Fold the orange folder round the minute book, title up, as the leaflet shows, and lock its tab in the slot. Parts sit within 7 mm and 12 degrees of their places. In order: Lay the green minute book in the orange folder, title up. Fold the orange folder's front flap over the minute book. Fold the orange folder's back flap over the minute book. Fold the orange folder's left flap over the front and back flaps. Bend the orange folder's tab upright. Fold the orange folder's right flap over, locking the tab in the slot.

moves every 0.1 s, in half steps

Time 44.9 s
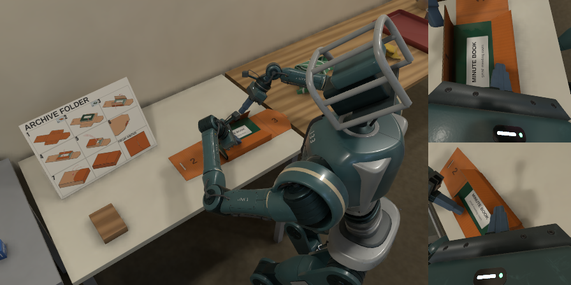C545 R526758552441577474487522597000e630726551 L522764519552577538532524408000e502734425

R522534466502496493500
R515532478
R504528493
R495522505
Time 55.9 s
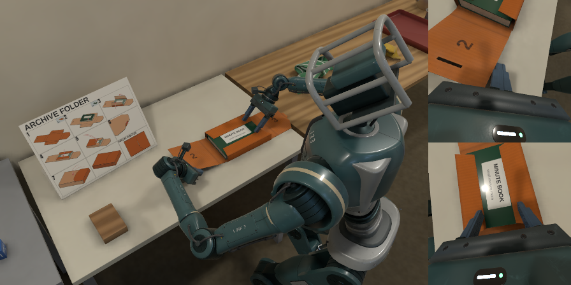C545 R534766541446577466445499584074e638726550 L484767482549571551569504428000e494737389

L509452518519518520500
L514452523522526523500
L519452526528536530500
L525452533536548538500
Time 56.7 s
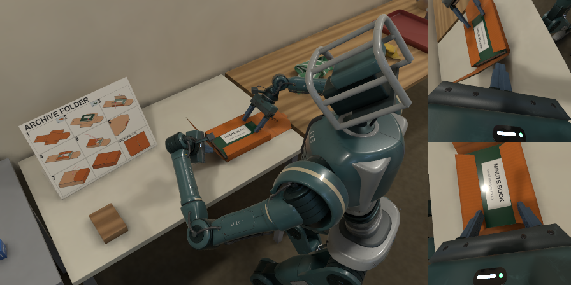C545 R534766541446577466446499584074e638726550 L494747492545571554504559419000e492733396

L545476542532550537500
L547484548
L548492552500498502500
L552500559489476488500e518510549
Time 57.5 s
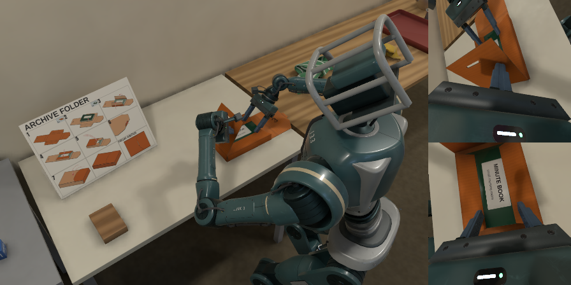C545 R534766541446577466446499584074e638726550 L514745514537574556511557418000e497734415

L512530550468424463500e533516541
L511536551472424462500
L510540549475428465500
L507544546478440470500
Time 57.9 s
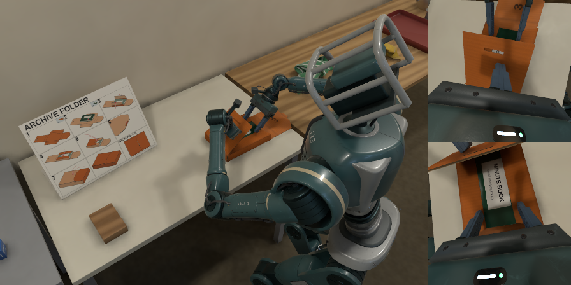C545 R534766541446577466446499584074e638726550 L517751525526577558566529431000e504737423

L504544540485458479500
L501544531493478489500
L501542520500494498500
L500536510
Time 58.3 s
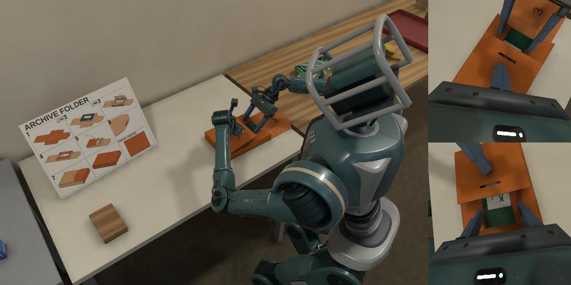C545 R534766541446577466446499584074e638726550 L517760531522579557580518443000e509739428

L499528504500502502500
L496518501
L494512499
L491512498
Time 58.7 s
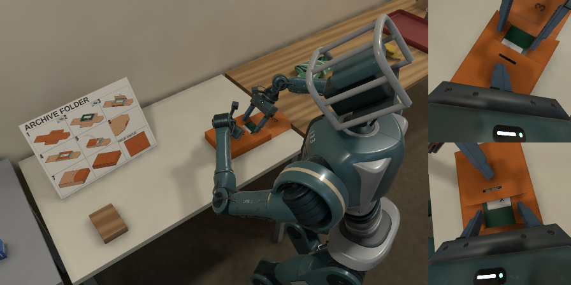C545 R534766541446577466446499584074e638726550 L518762531522578558580520443000e509740427

hold
L491512498
hold
hold
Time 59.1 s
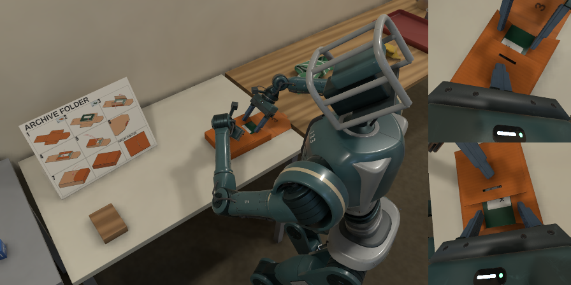C545 R534766541446577466445499584074e638726550 L517762531523578558580520443000e509740427

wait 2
L493520498
L495534495
L494546493
L494552491
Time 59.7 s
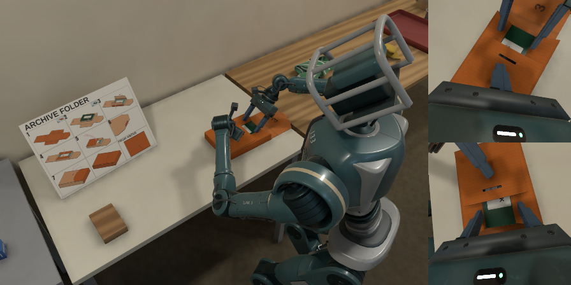C545 R534766541446577466445499584074e638726550 L517762531523576560580521443000e509741426

L494554491
R505538497
hold
L494552491
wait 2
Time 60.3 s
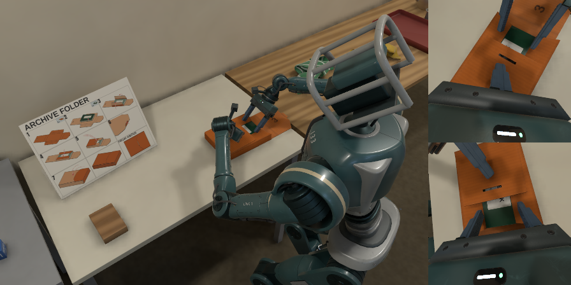C545 R534766541446577466445499584074e638727550 L517762531523575562580522444000e509741425

R501502498
R498472499
R494466499 L494550491
hold
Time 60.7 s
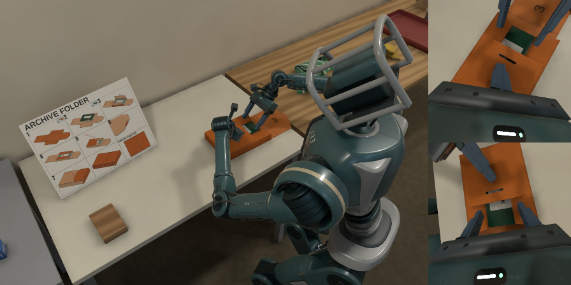C545 R534761541449578465444500583074e636725551 L517762531523576561580522444000e509741425

hold
hold
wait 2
R497502503
hold
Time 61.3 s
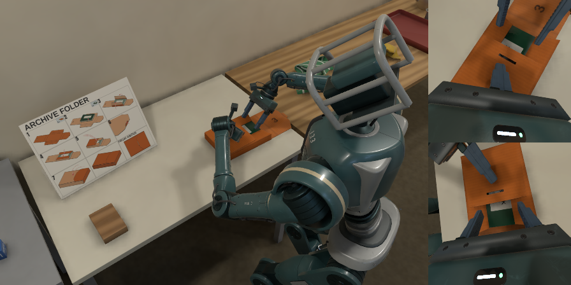C545 R534761541449579465443500582074e636725551 L517762531523576561580522444000e509741425

hold
hold
R515500517514502507460
R537496532532504513460
R571496553545504514460
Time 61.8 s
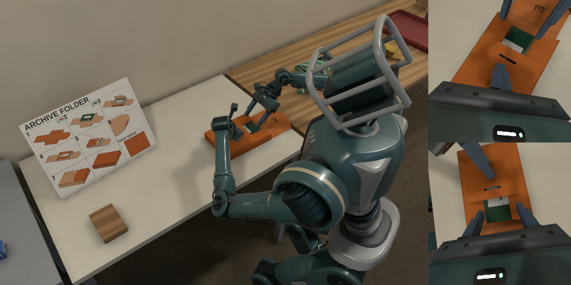C545 R536760543446579471444492583069e642722551 L517762531523576561580521443000e509741425

R593500570550504510460
R606502579554504503460
R608502578555504497460
R606504577553502489462
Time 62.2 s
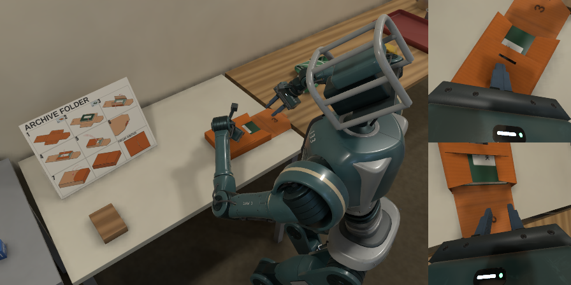C545 R559759559441580508448455573029e664696549 L517762531523576561580522443000e509741425

R603510575551502479500
R578532559545502474500
R551552541537504474500
R524548523522504482500
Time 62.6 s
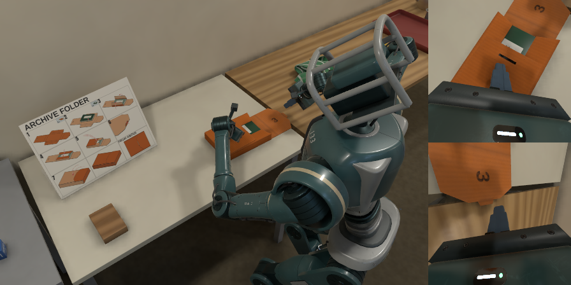C545 R576765571454581536441442556000e667683547 L517762531523576561580522443000e509741425

R507530511
R499516504
R497510503
hold
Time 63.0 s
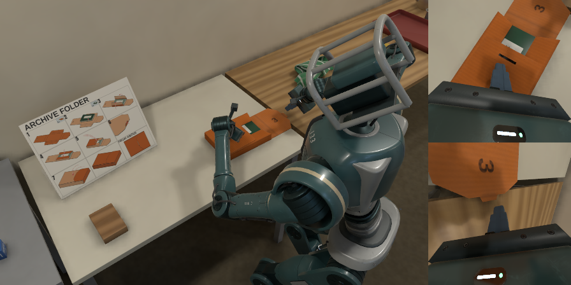C545 R578769572457581539440442554000e666687547 L517762531523576561580522443000e509741425

hold
hold
R498504500
R500508498
R501512498
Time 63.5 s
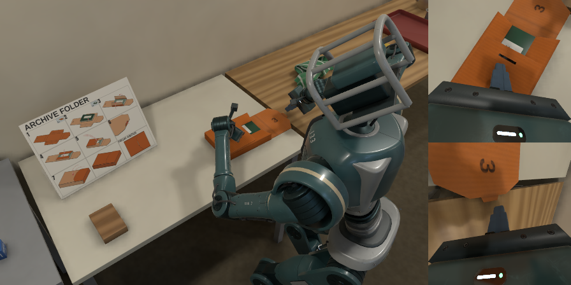C545 R578770572457581539440442554000e666687547 L517762531523576561580522443000e509741425

R503514497
R503514497500502500500
R500514498
R498516500
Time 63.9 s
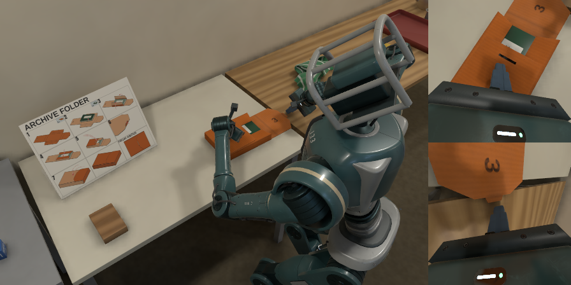C545 R578772571457581540440441554000e666688548 L517762531523576561580522443000e509741425

R499516502
R499516502
R499504502
hold
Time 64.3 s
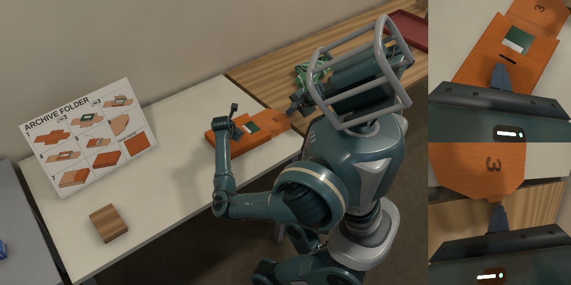C545 R579772571457581540440441555000e666689548 L517762531523576561580522443000e509741425

hold
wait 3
R489504497
R480504493498500500500
R480504493
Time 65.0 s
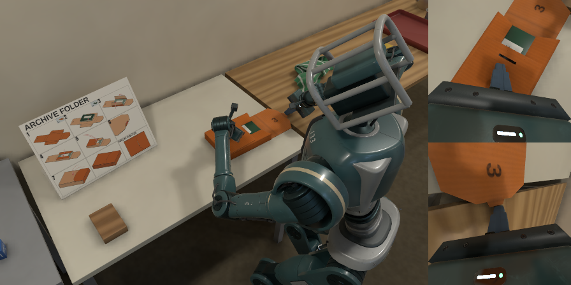C545 R576773569457581540440441555000e666691548 L517762531523576561580522443000e509741425

R487504497
hold
hold
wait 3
R491502498
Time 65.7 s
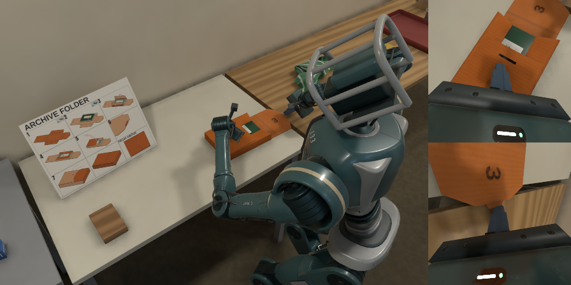C545 R576772569457581540440441555000e665693548 L517762531523576561580522443000e509741425

hold
R489498497
R489496497
R486496495
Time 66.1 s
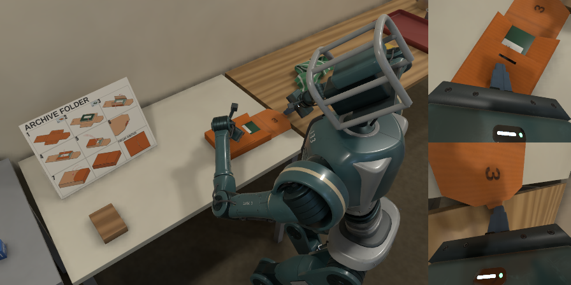C545 R576772569458581540440442555000e665693548 L517762531523576561580522443000e509741425

R486496493
R482496492
R481500490
R484508492
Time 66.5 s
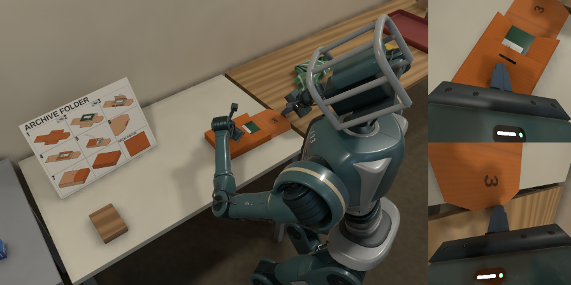C545 R573770567457581540440441555000e665694548 L517762531523576561580522444000e509741425

R486512495
R491512498
R494510499
hold
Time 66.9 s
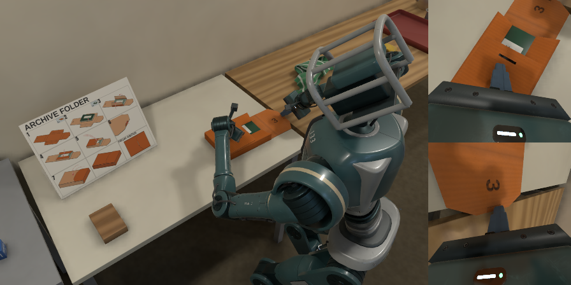C545 R572772566457581540440441555000e664697548 L517762531523576561580522444000e509741425

R499504502
R500498502
R503490505
R509486510
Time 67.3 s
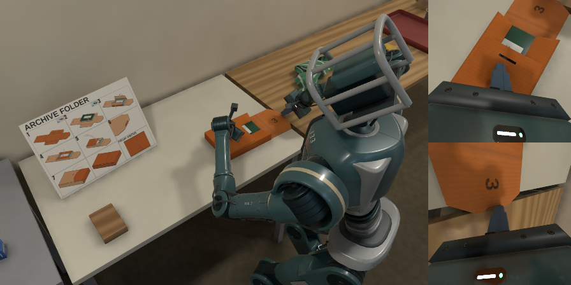C545 R573770567457581539440441555000e665696548 L517762531523576561580522444000e509741425

R512484514
R511492510
R506498507
hold
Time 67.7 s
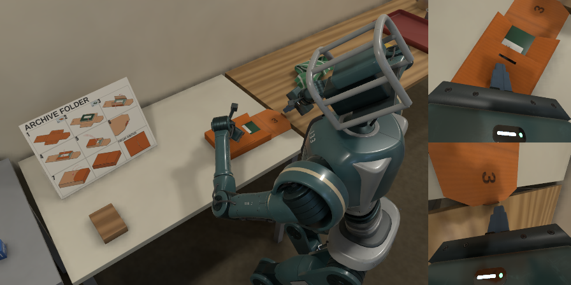C545 R575768568457581539440441555000e666690548 L517762531523576561580522444000e509741425

R499502504
hold
hold
R497504503
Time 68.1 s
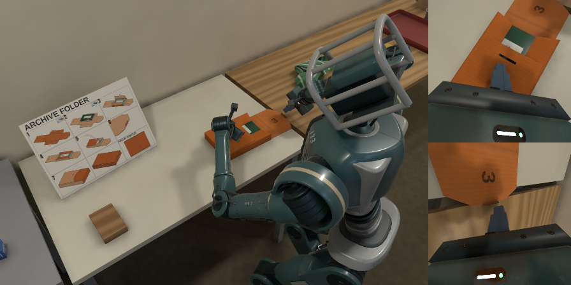C545 R575768568457581539440441555000e666690548 L517762531523576561580522444000e509741425

hold
R497502503496502501500
R498494499484512504500
R499488494472524511500
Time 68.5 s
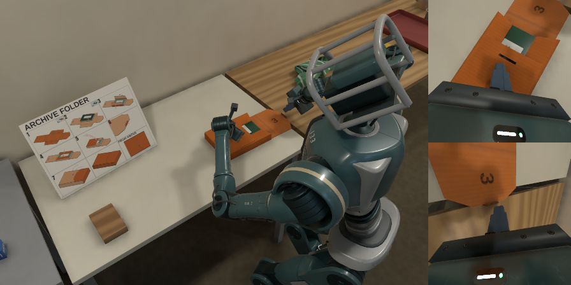C545 R575767568457582537443443560000e666689548 L517762531523576561580522443000e509741425

R497486480458538521500
R498490467447550528500
R498496457443556528500
R499500453443558528500
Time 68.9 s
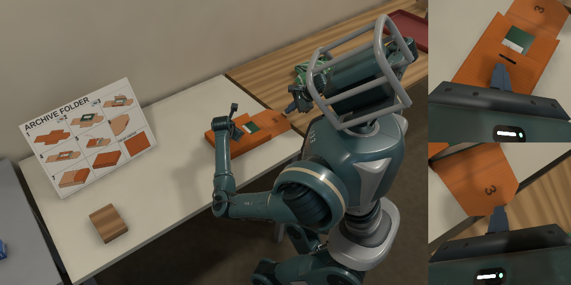C545 R575764560452585521484467593000e667682547 L517762531523576561580522444000e509741425

R498502451440558525500
R498504451439558519500
R496504451437558513500
R496502451434558510500
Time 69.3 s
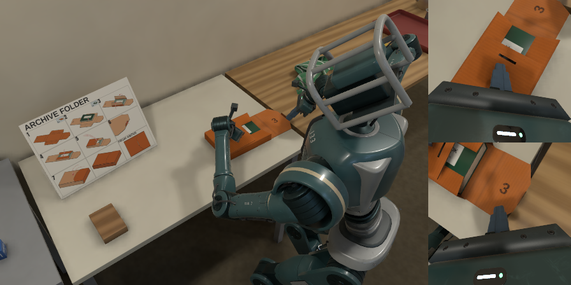C545 R575764549446584505528512595000e668679545 L517762531523576561580522444000e509741425

R499502453435556506500
R499504455436556501500
R498504459434554500500
R498506466433550502500
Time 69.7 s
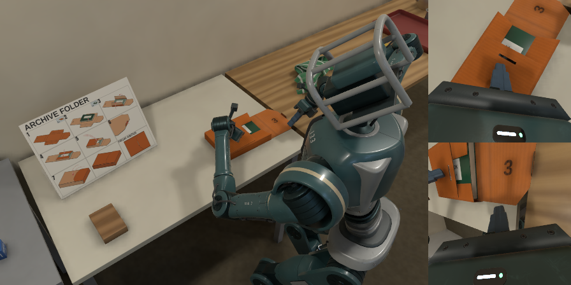C545 R575764540444583490558547567000e669678545 L517762531523576561580522444000e509741425

R499514478437542505500
R499522486444534508500
R497522497463520509500
R496520501483508508500
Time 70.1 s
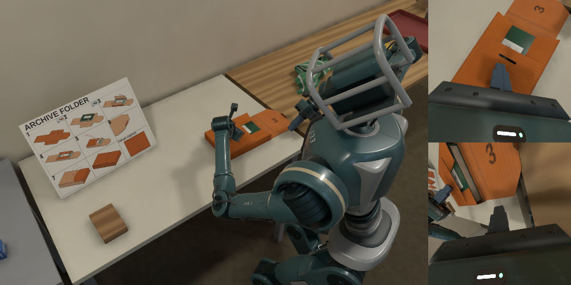C545 R575768537436572474567569527000e669681545 L517762531523576561580522443000e509741425

R497514503
R498510500498500500500
hold
hold
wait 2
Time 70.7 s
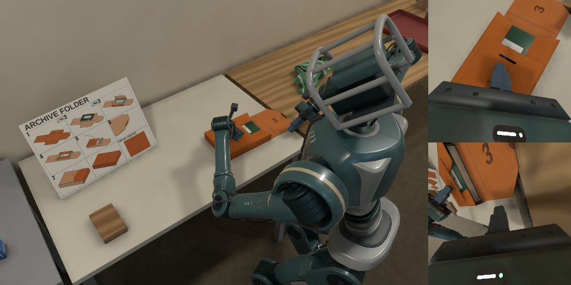C545 R575769537435571473566571526000e669683545 L517762531523576561580522444000e509741425

hold
R499502502
hold
R499502502
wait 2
R499504502
R498508499
R497510497
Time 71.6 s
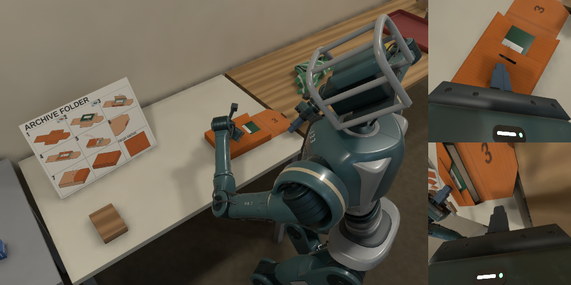C545 R575769536435571473566571526000e669683545 L517762531523576561580522444000e509741425

R497512497
R498514500
R497516503
R497514503
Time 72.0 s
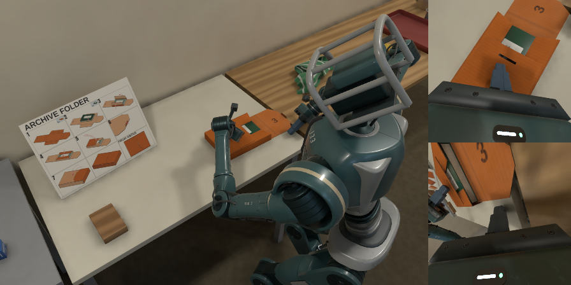C545 R575772536435571473566571526000e668685546 L517762531523576561580522444000e509741425

R498514500
R499502502
hold
L496548491
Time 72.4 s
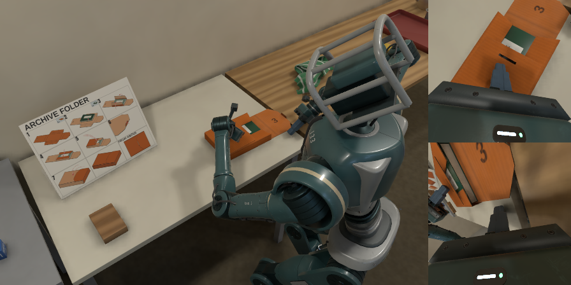C545 R575772536435571473566571526000e668685546 L517762531523576561580522444000e509741425

hold
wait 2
R489502513500502500500
R481502523
R484502520
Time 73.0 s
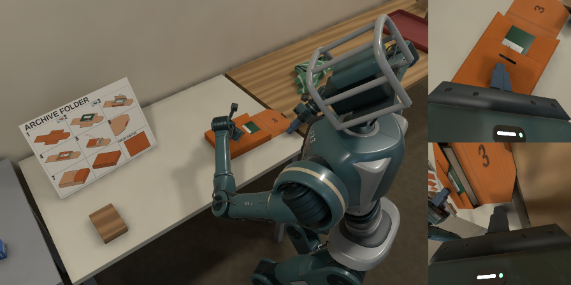C545 R574772538434571474566571526000e668686546 L517762531523576561580522444000e509741425

R491502513
hold
hold
hold
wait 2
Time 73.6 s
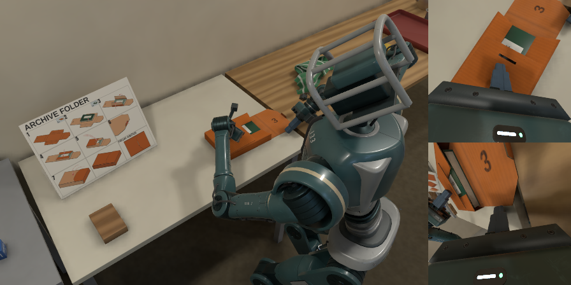C545 R573772539435571473566570526000e668687547 L517762531523576561580522444000e509741425

R496502507507496502500
R496500507512488505500
R496498507523478509500
R498498507532468513500
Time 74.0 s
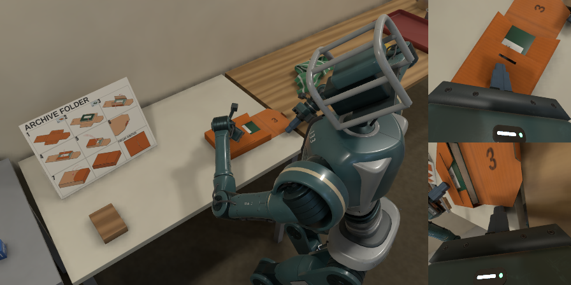C545 R573772538435571473559569541000e668687546 L517762531523576561580522444000e509741425

R498498509541458517500
R500500508548450519500
R500500508557442523500
R500500510562438524500
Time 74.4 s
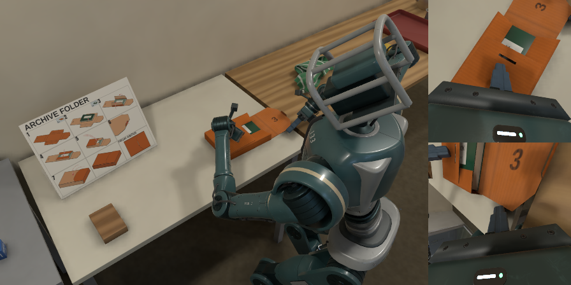C545 R574771538435571473525554580000e668686546 L517762531523576561580522444000e509741425

R501500512562436524500
R499498515564434525500
R498498515566434525500
R496494516564436525500
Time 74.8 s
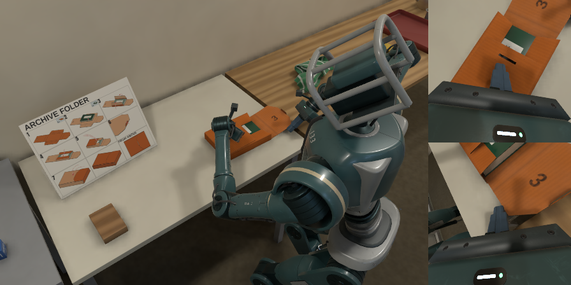C545 R575771539435571473475513596000e669686545 L517762531522576561580522444000e509741425

R491478513555448521500
R484464510547462517500
R475456506549462517500
R469456501554454518500
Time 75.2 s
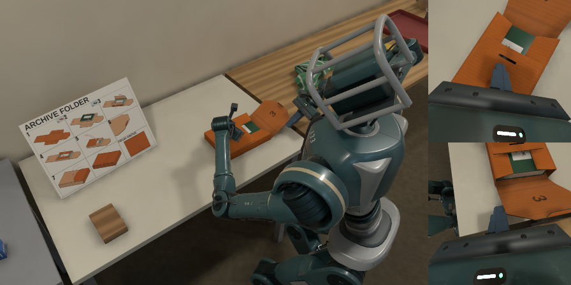C545 R573763539434571477445476580000e670683544 L517762531522576561580522444000e509741425

R467460498559446521500
R464466497561442520500
R461470493561440520500
R458472490559440521500
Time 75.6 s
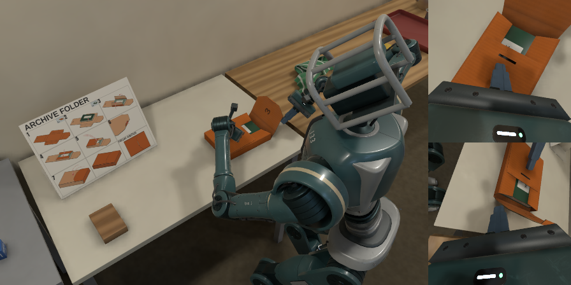C545 R566757537433571478426441533000e670684545 L517762531522576561580522444000e509741425

R453474487554444518500
R447476484545454514500
R436478485517486504500
R429482487488522495500
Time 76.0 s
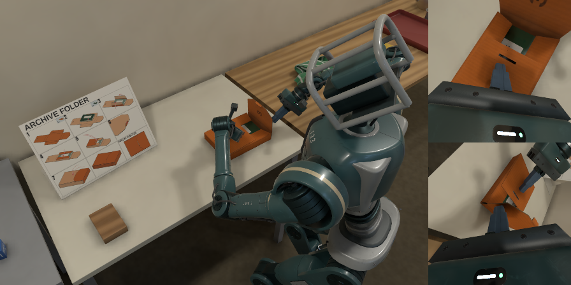C545 R554751533433571480427432503000e665692548 L517762531522576561580522444000e509741425

R429490495468550489500
R439500505459566485500
R447510511453572485500e444552516
R448516515453574485500e442548514
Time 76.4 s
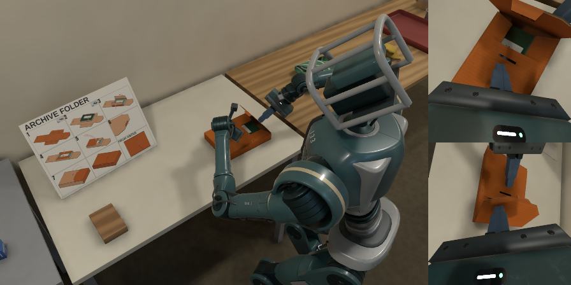C545 R542751534434574490433448554000e653705553 L517762531522576561580522444000e509741425

R451522518453576487500
R451526520454576489500
R453530520457570492500
R455530517464560495500
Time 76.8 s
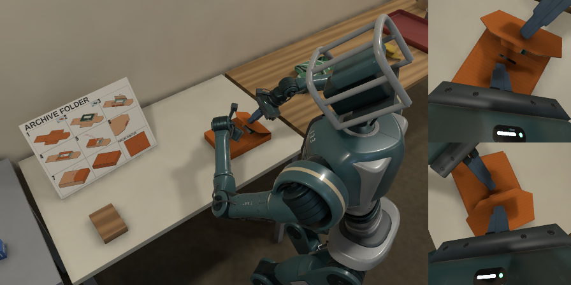C545 R532756537438578499469476592000e641715554 L517762531522576561580522444000e509741425

R462526512477540498500
R472520505489520499500
R484516502496506499500
R495510503
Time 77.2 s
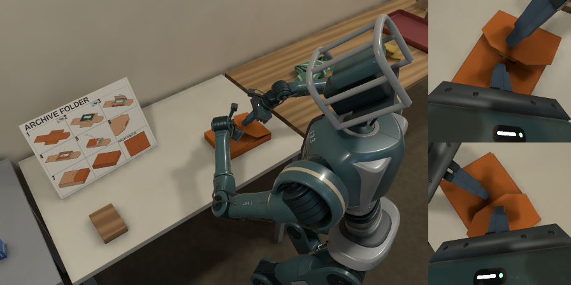C545 R528759538438579502482484597000e635721553 L517762531522576561580522444000e509741425

R499508504
R501506504
hold
hold
R499504502
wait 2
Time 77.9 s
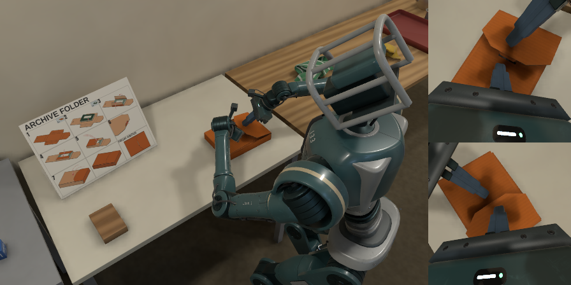C545 R528760538438579501482484597000e635721553 L517762531522576561580522444000e509741425

hold
R499506502
R496510501
R496514501
R496514501
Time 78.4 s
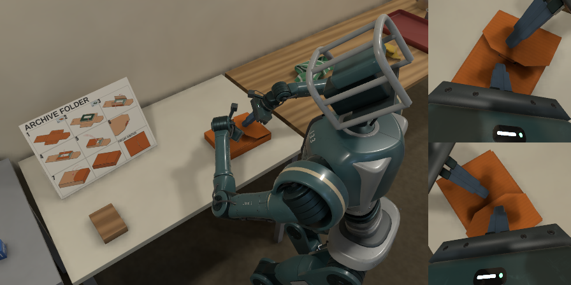C545 R528761538438579501482484597000e635722553 L517762531522576561580522444000e509741425

R499514502
R499514502
R499514502
R499510502
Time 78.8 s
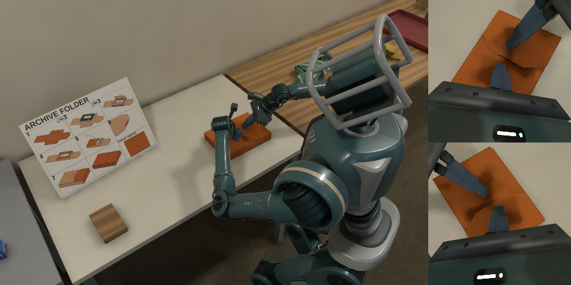C545 R528763538438579501482484597000e635722552 L517762531522576561580522444000e509741425

hold
R499504502
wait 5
R499484502 L497508495
R499468502 L496474499
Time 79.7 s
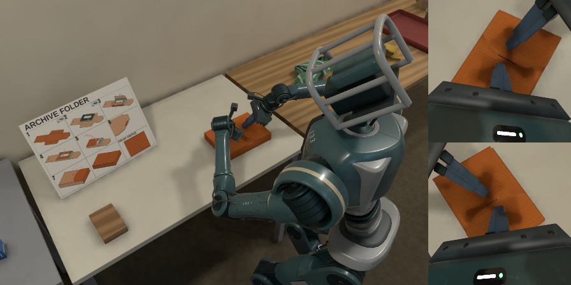C545 R528762538439579501482484597000e635722552 L517762531522577560580521443000e508740425

R499470502 L497466503
L500476502
hold
hold
